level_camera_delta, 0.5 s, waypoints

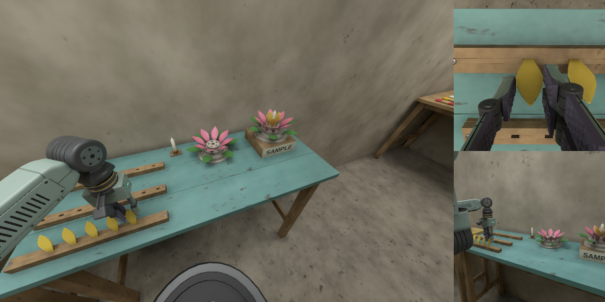R -305 453 233, 0 100 0, -94 0 -35, 28. Base. Camera 1348, 0 65 76, 100 0 0

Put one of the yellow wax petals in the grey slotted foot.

R509418517500500500499
